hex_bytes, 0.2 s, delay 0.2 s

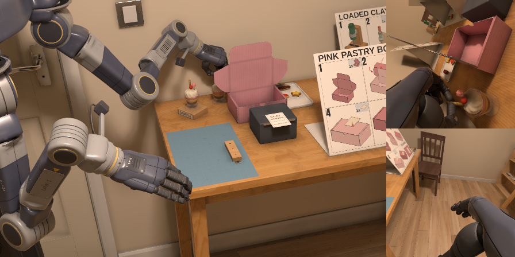R -116 626 834, 16 89 42, 98 -8 -19, 96, tips 15 -12 123, 21 106 124, 4 106 125, -13 107 122, -28 104 102. L 41 734 1603, 18 91 36, -97 9 24, 0, tips 17 -35 106, 19 -53 107, 6 -44 69, -10 -40 62, -22 -40 56. Base. Camera 828, -4 51 86, 100 7 0

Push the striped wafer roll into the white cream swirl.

80080080080080080000080080080080080080080080080080080080080080080080D803818800800800FFF800800800800800800800800800800800800800800800800800800
